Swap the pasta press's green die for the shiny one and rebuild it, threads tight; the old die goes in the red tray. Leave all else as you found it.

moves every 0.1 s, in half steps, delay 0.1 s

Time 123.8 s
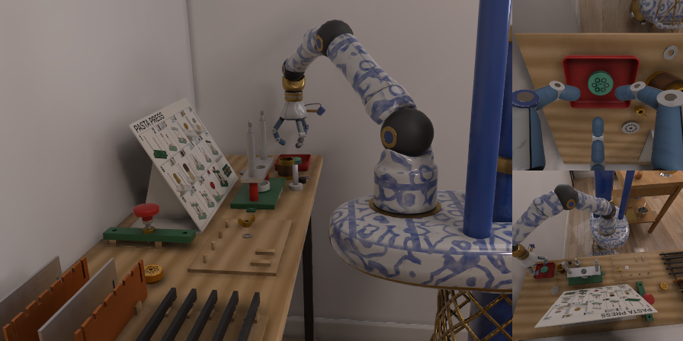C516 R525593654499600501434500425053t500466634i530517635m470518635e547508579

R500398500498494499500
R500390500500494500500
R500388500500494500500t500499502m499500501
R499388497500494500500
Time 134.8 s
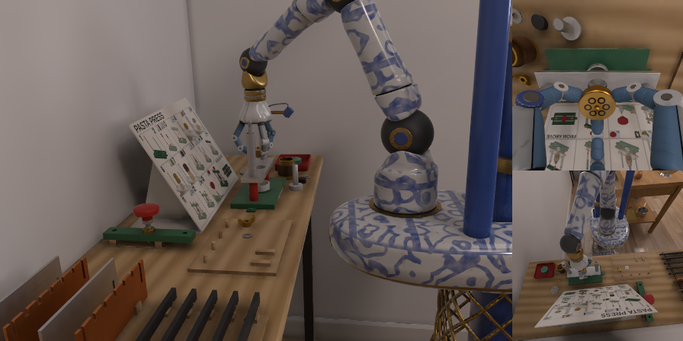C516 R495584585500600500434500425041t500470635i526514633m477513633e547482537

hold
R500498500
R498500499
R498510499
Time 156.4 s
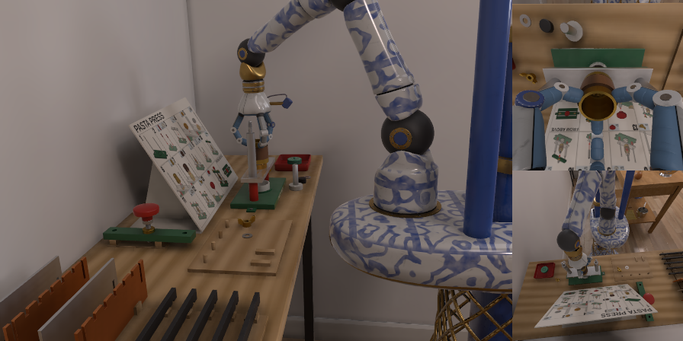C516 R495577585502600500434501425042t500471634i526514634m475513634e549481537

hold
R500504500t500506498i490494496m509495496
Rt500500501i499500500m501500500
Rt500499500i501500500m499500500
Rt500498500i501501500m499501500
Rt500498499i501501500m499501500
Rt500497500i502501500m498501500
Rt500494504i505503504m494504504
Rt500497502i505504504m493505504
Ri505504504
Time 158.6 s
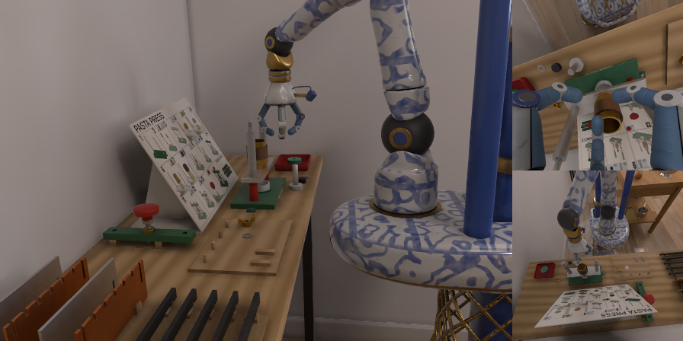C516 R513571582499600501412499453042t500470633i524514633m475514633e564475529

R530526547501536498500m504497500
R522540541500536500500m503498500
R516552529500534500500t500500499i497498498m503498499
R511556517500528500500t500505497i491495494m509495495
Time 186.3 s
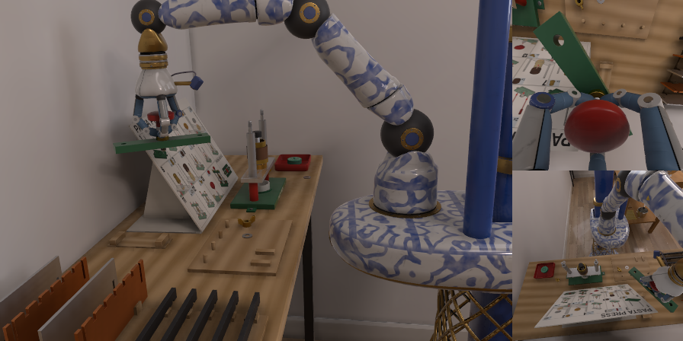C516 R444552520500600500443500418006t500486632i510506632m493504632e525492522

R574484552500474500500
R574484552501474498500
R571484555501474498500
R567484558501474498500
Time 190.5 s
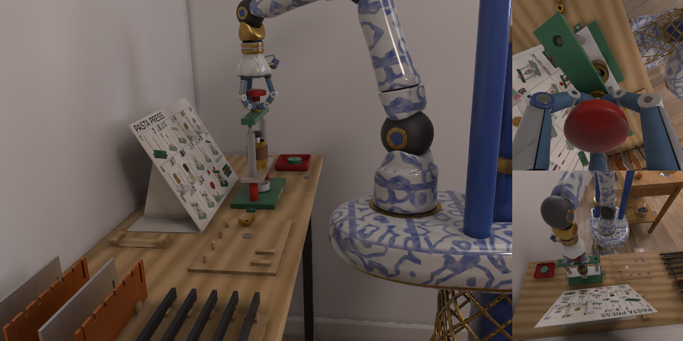C516 R495552584500600500531500405006t500486632i510506632m493503632e557478534

R500508500i481488482m516492486
R500512500
R500512500
R502512501
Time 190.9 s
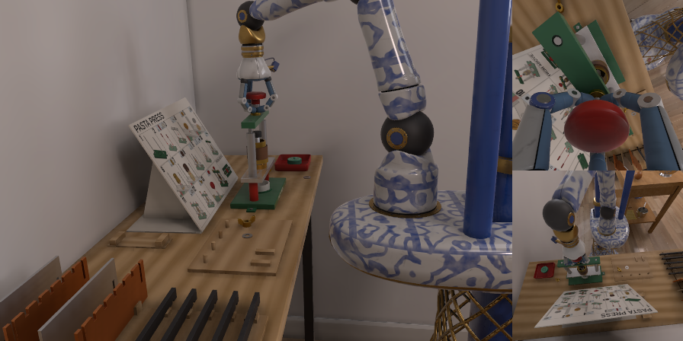C516 R495555584500600501532500405006t500486632i510506632m493504632e557478534

R500512500
R500512500
R501512498
hold
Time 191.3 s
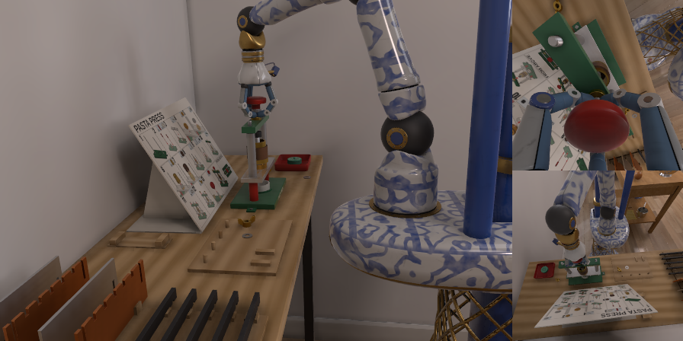C516 R495558584500600500532500405006t500486632i510506632m493504632e557478535

R500500500
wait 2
R502502501t500510493i485490487m512493490
Rt500503498i494496496m505497497
Rt500499500i500500501m499500500
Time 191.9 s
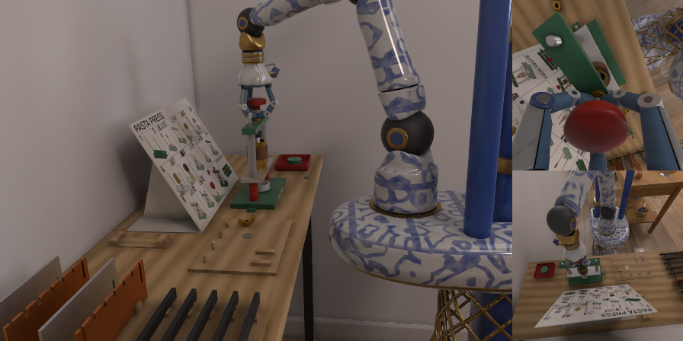C516 R495558584500600501532501405006t500486632i510506632m493504632e556478535

Rt500499500i501501500m499501500
Rt500498500i502501500m498501500
Rt500497500i503502500m498502500
R500502500t500493500i506504500m493504500
Rt500486502i512507501m484510501
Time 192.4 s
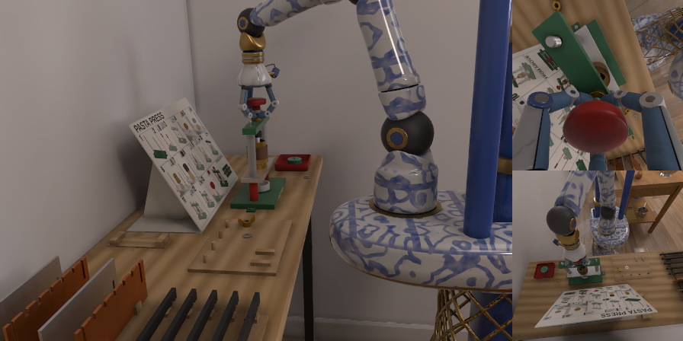C516 R495558584500600501532500405009t500484631i511506631m492504631e556478535

Rt500479503i519511501m477514500
Rt500479503i519511501m479513500
Rt500493500i510505501m491505501
Rt500503499i501500500m500500501
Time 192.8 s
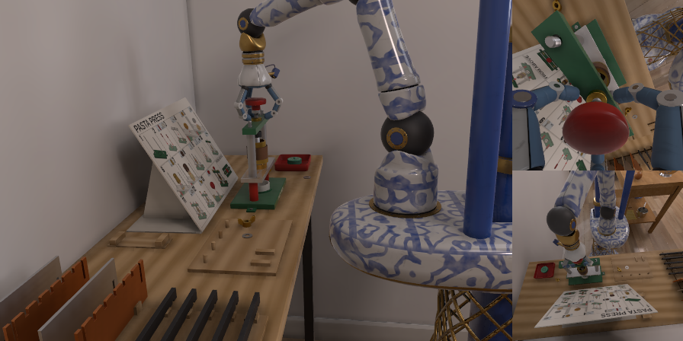C516 R495559584500600501531500405054t500462634i529517632m470517632e556478535

Rt500505501i499499502m501499503
R500496500t500502501
R500490500t500499502i501501503m498501503
R500488500t500497503i502501504m498501504
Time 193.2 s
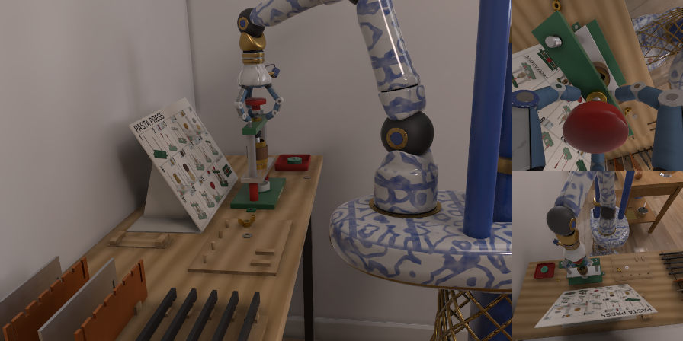C516 R495558584500600501531500405052t500467635i530517634m470517634e556478535

R500490500t500498502
R500490500t500496505i503502505m497502505
R500488500t500499502i501501502m499501502
R500488500t500495506i504502505m496502505
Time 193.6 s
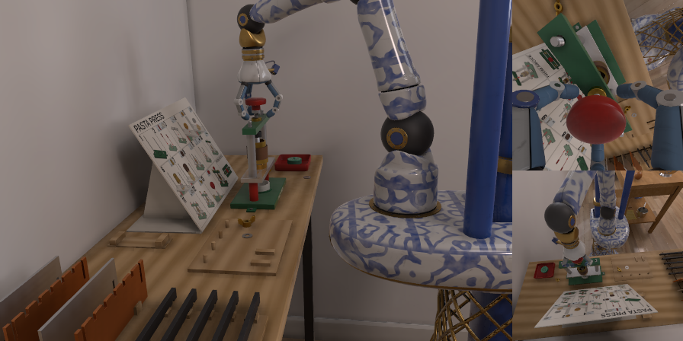C516 R495556584500600501531501405059t500463639i533519639m467519639e557478535

R500490500t500499501i501501501m499500501
R500490500t500494506i505503506m495503506
R500486500i503502505
R500472500m497502504
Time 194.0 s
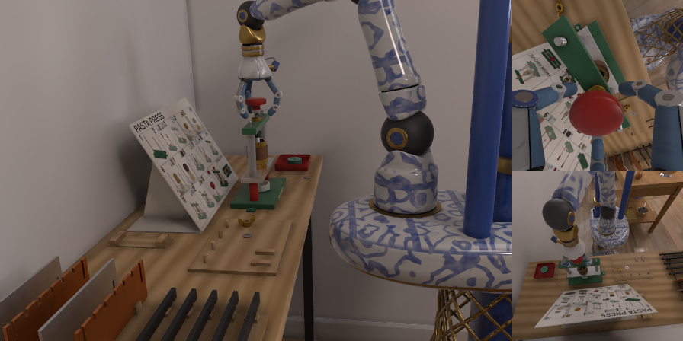C516 R495554584500600501531501405068t500459644i537521643m463521644e557478534

R500458500t500500501i499500500m501500500
R499446497t500501499
R497440496500504500500t500503497i497498497m503498497
R489444487498514499500t500503499i496498499m504497499
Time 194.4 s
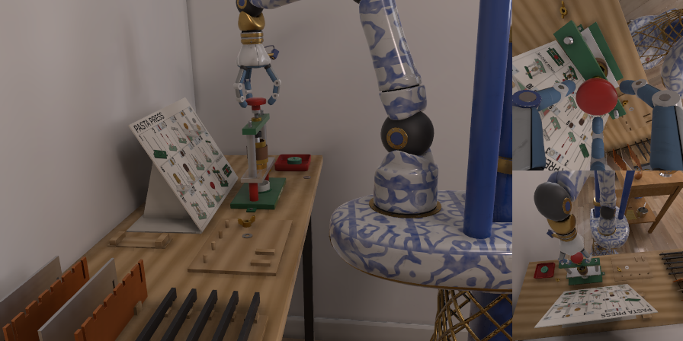C516 R495544584500600501531501405069t500457645i537521645m463522645e558477534

R479456475498524499500t500509498i488493497m512493497
R467488460500530500500t500503496i497498495m503498495
R457520448499532502500t500503499i497498499m503498499
R449546442499534502500t500507497i492495496m508495496
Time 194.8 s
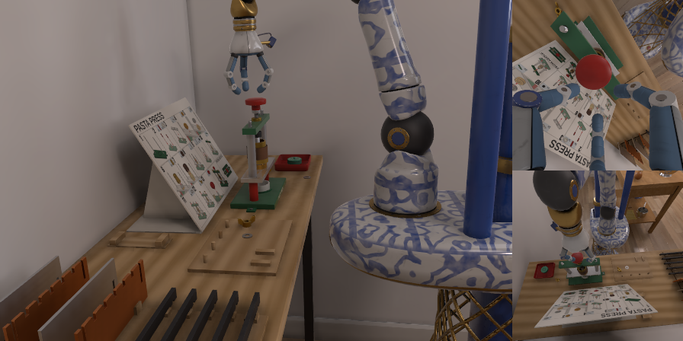C516 R489538578500600501514501401053t500464642i529517641m471517641e557478533

R447560438498534499500t500500498i501500496m499500496
R446566435498534499500t500501494i501501495m499501495
R444568435499536502500t500498495i504502495m496502495
R448568432499536502500t500501495i500500495m500500495
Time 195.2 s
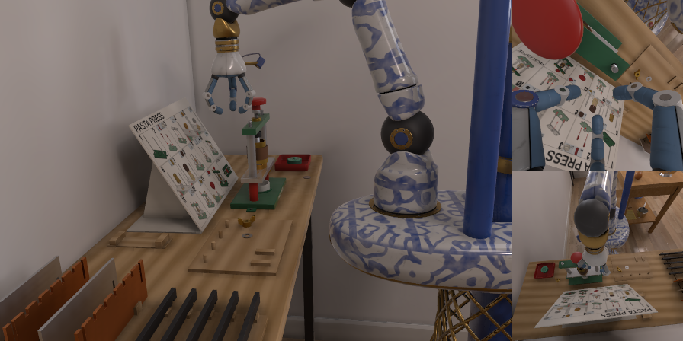C516 R478551565500600500488500401050t500466638i528516637m472516637e552479532

R455568431499534502500t500504495i497499496m503499496
R467570429500534500500t500507497i496498498m504498498
R484570426500534500500t500504498i496498499m504498499
R504570423499536502500t500506500i496497500m504497500
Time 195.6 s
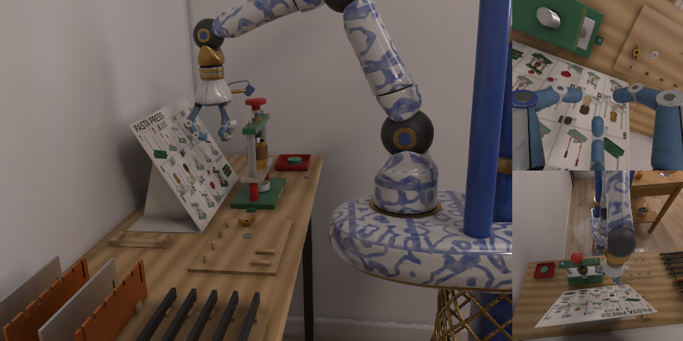C516 R470566550501600501464501407044t500471633i526515633m474515633e545481530

R522568423499536502500t500502500i496497500m504497500
R533566425499534502500t500505500i496497500m504498500
R537566425497534501500t500505498i496498498m504498498
R539566426498536499500t500509496i491495494m509495494
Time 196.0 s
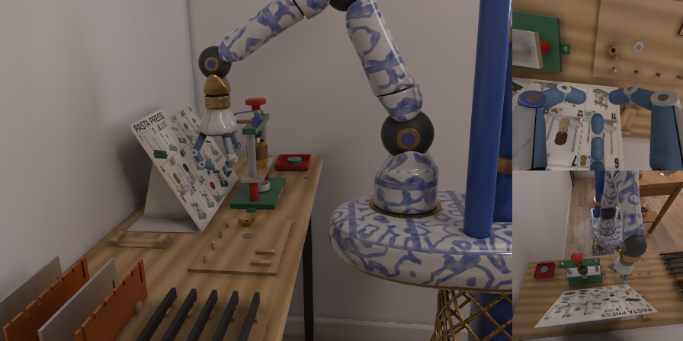C516 R474581534500600501441500419033t500475633i521512632m478512632e545480525

R539566426500536500500t500499500i499500500m501500500
R539564426500534500500t500502499i494497498m506497498
R537560429498532499500t500497503i503502504m497502504
R530550443498524499500
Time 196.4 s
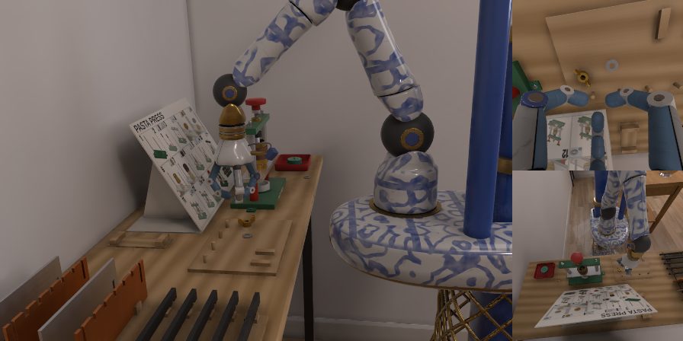C516 R482595518500600501423500437024t500479631i516510630m484510630e545480520

R521536459498516499500m496502502
R514518478499508502500i502501501
hold
R500500500
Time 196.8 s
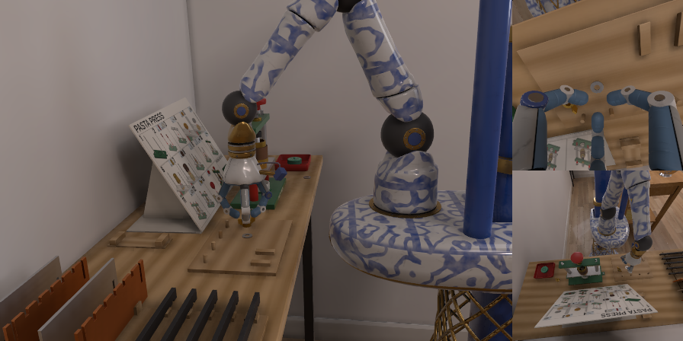C516 R486601511499600501417500445029t500477633i519511633m480511632e543481517

hold
hold
hold
R499520502
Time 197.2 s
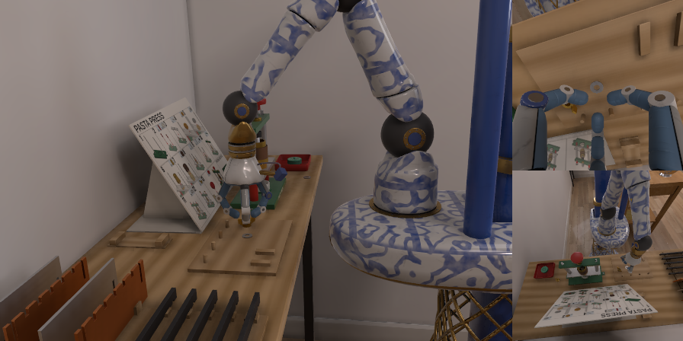C516 R486601511499600500417500445030t500477633i519511633m480512632e543481517

R498540504e468514492
R498544504e466516491
R500534500
R500528500500500500500
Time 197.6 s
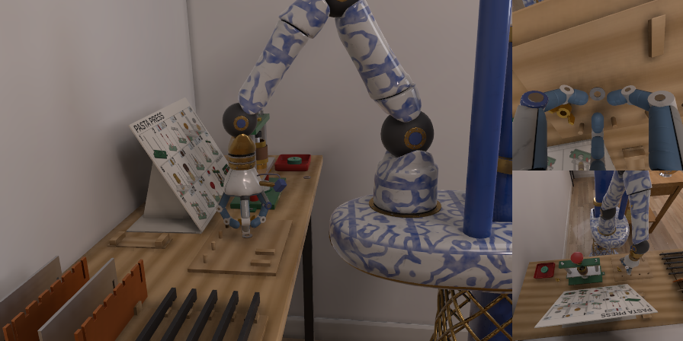C516 R486608511500600500417500445030t500477633i519511633m480512632e538483516

R500522500
R500514500
hold
Rt500505500i496497500m504498500
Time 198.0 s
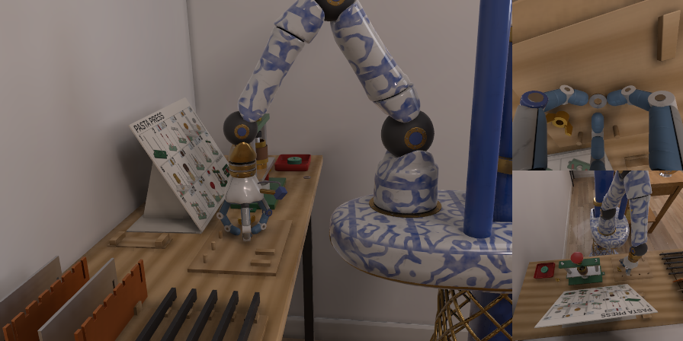C516 R486612511500600500417500445029t500478632i519511632m480512632e535485516

hold
hold
Rt500503501i496498501m504498501
Ri496498501m504498501
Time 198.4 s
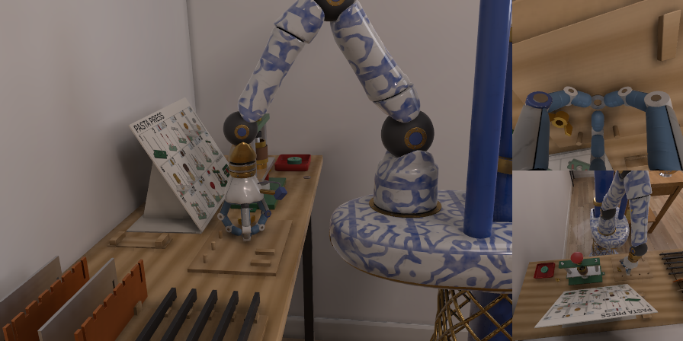C516 R486612511500600500417500445020t500482632i516509632m484510632e535485516

Rt500503501
Rt500499500i499500500m500499500
Rt500501499i497498498m503498498
Rt500502498i495497497m505497497
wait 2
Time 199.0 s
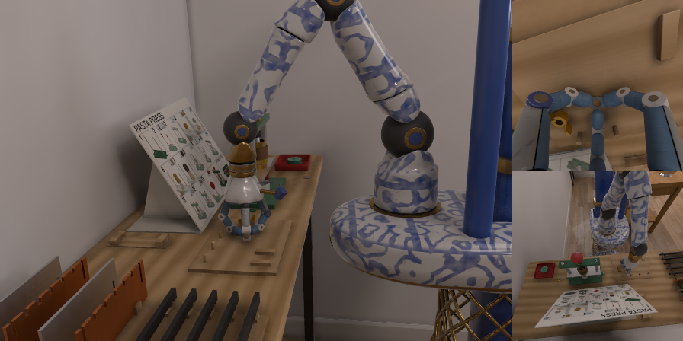C516 R486612511499600500417500445017t500483632i514508632m485508633e535485516

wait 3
R500496500
R500488500
R500480500
R500474500
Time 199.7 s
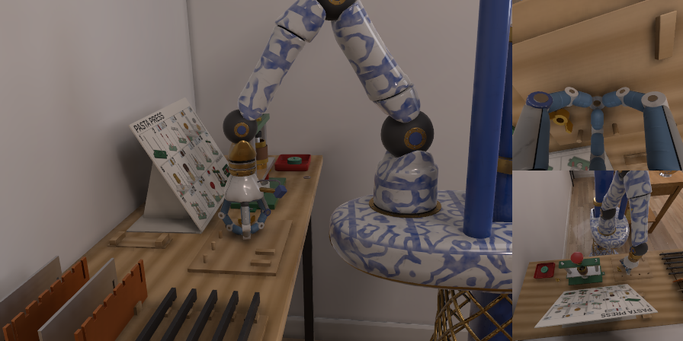C516 R486610511500600500417500445017t500483632i514508633m485508633e536484516

R502462510498502499500
R501446523498504499500
R504428545501506498500
R506418562501510498500
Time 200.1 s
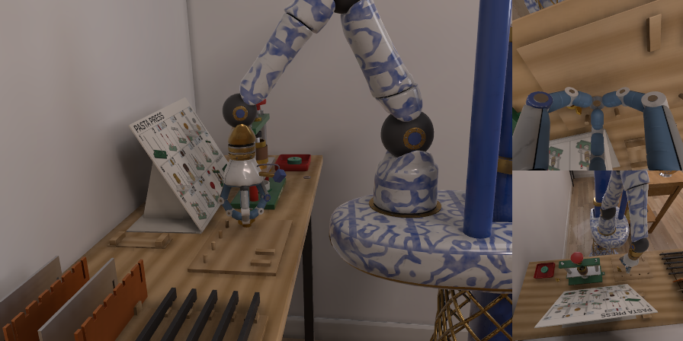C516 R486601515500600499416500446017t500483632i514508633m485508633e542481517

R507414573500510500500
R507414578500510500500
R507416578501510498500
R506418580501512498500
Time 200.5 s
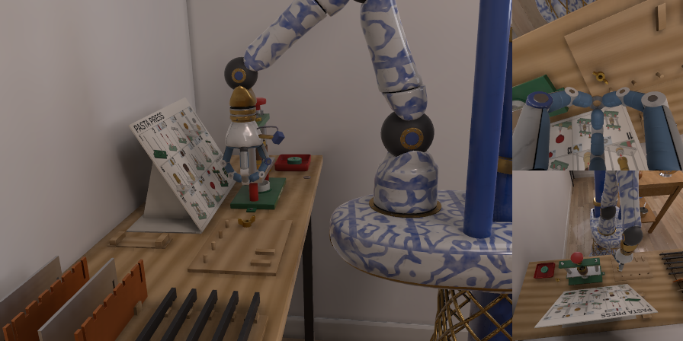C516 R488583530500600499412499453017t500483632i514508633m485508633e554477521

R507416581503512499500
R507416581503510499500
R506416580501510498500
R506420580500510500500
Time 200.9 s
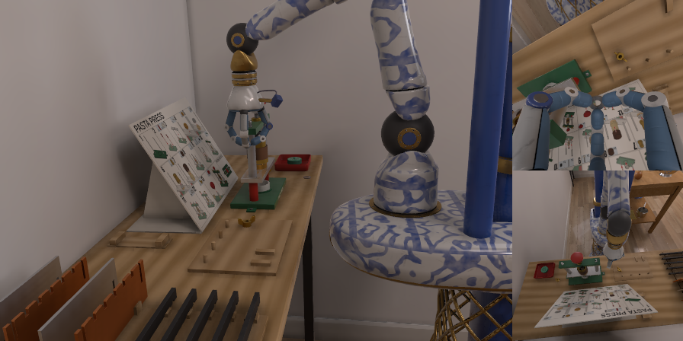C516 R489565546500600500408500460017t500483632i514508633m485508633e561475522

R506426575500510500500
R505438568501510498500
R503466554501508498500
R501492537503506499500
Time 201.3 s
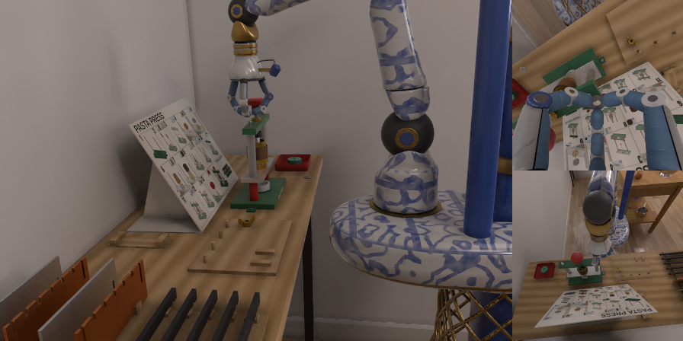C516 R491551561500600499406500467017t500483632i514508633m485508633e562475524

R501502519
hold
hold
hold
hold
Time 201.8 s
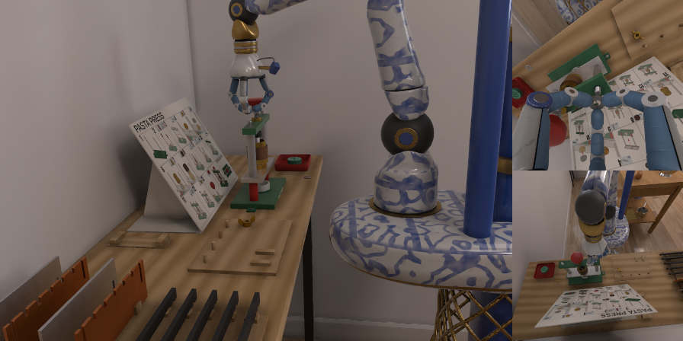C516 R491551565500600500405500469017t500483632i514508633m485508633e560476525

R501512498
R501522498
R501524498
R500520500
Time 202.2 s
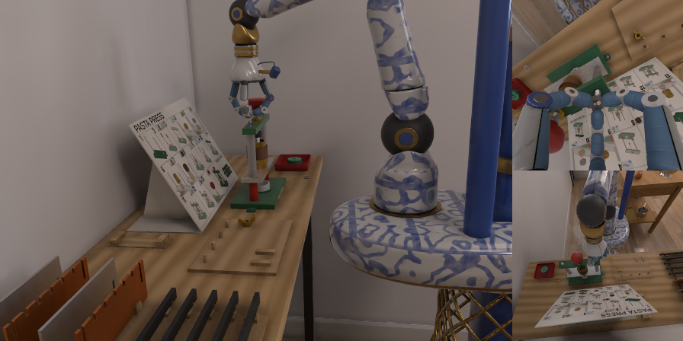C516 R491554564500600500405500469017t500483632i514508633m485508633e560476525

R500518500
R500516500
R500510500
hold
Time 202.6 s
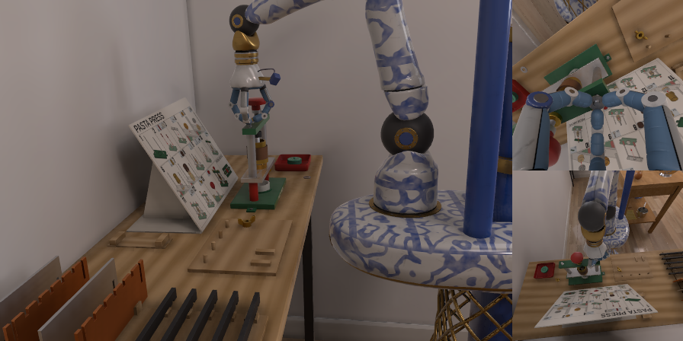C516 R491557564500600500405500469017t500483632i514508633m485508633e559476526

hold
hold
R500506500
R500512500
R500514500
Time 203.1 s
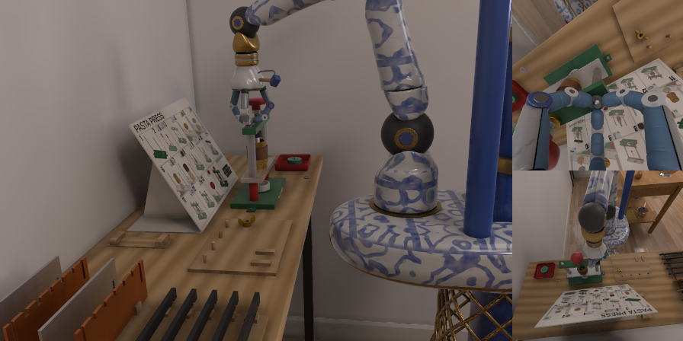C516 R491558564500600500405500469017t500483632i514508633m485508633e559476526

R500510500
R500506500
hold
hold
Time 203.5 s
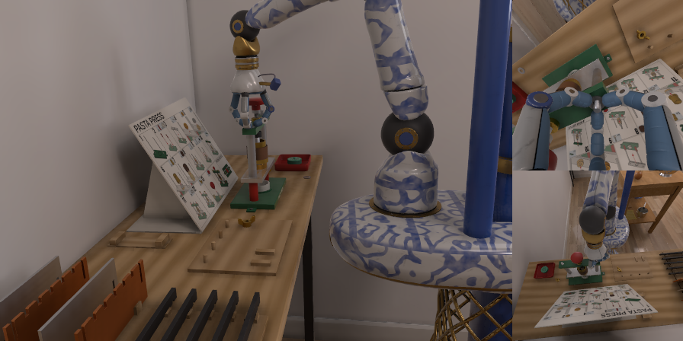C516 R491560564500600500405500469017t500483632i514508633m485508633e559476526

Rt500501499i498499498m503499498
Rt500501500i499500500m501500500
Rt500499500i501501500m499501500
Rt500498500i502501500m498501500
Rt500497500i503502500m497502500
Rt500496500i504502500m496502500
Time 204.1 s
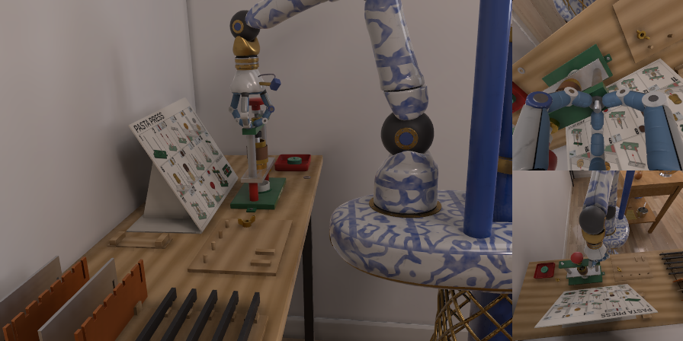C516 R491560564500600500405500469018t500482632i514508632m485508632e559476526

Rt500494501i506504501m495503501
Rt500494501i506504501m495503501
Rt500495501i505504501m496503501
Rt500496501i504503501m497503501
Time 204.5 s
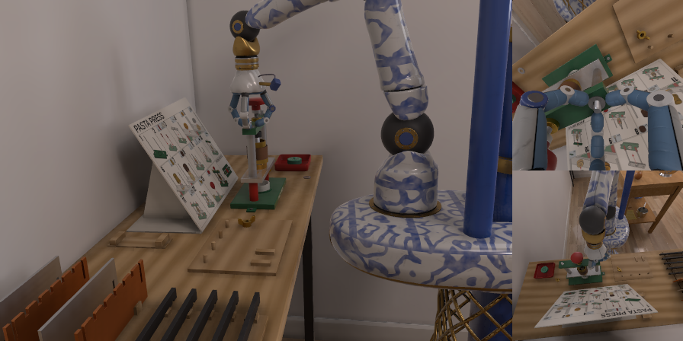C516 R491560564500600500405500469028t500477632i519511632m481511632e559476526

R503490499
R507468499498498499500i499499500
R525456500500496500500t500502500m500499500
R551464497500492500500t500503500m501499500
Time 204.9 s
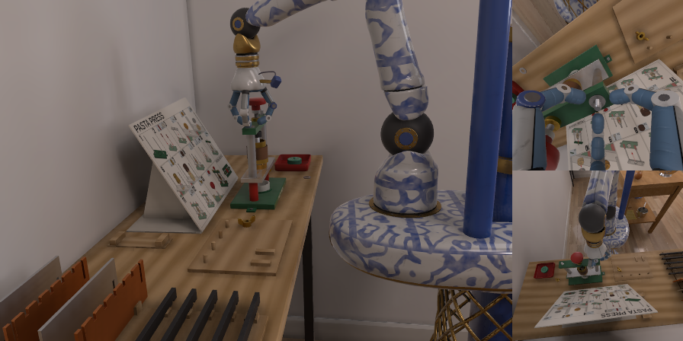C516 R492557564500600500405500468036t500474633i522513633m478513633e560476526

R578484493500488500500m502498500
R594504493500486500500
R602520499498484499500i499500500
R598528511499484497500
